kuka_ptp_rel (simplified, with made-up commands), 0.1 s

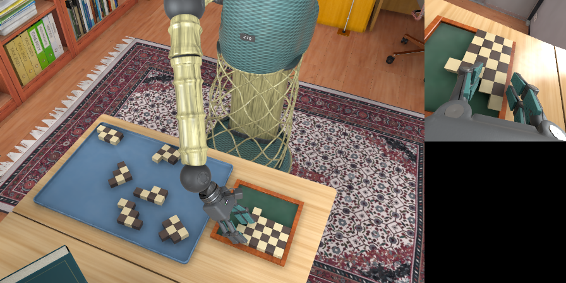R joints 113 -13 17 69 47 -39 72, 876 225 48, 2 66 -75, 100 -2 1, 60. Torso joints 632. Camera 1443 337 1057, -63 -24 -74, -37 93 2

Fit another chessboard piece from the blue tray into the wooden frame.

PTP_REL {A1 0.20, A2 0.01, A3 0.00, A4 0.06, A5 -0.02, A6 -0.11, A7 0.11}
GRIP(64.7)
